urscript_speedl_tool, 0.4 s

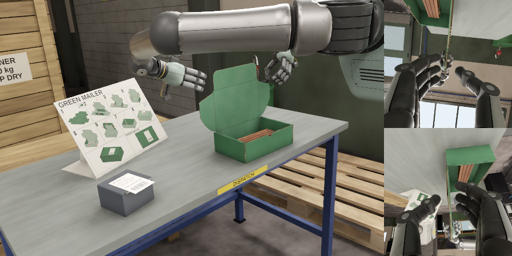R 313 316 1460, -50 77 -39, 59 -3 -81, 26, tips 0 -22 145, 23 21 146, 0 21 146, -23 21 147. L -2 257 1234, 74 42 52, -59 4 81, 25, tips 0 22 145, 23 -21 147, 0 -21 147, -23 -21 146. Base. Camera 541, -3 33 94, 100 8 0

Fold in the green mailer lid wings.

speedl(in_tool([0.000, 0.000, 0.000, 0.00, 0.00, 0.00]), a=5) # right
rq_move(203) # right
set_thumb([0.000, 0.000, 0.000]) # right
set_index([0.000, 0.000, 0.000]) # right
set_middle([0.000, 0.000, 0.000]) # right
set_ring([0.000, 0.000, 0.000]) # right
speedl(in_tool([-0.024, 0.000, 0.052, 0.00, 0.00, 0.00]), a=5) # left
rq_move(204) # left
set_thumb([0.000, 0.000, 0.000]) # left
set_index([0.000, 0.000, 0.000]) # left
set_middle([0.000, 0.000, 0.000]) # left
set_ring([0.000, 0.000, 0.000]) # left
set_base([0.000, 0.000, 0.000])
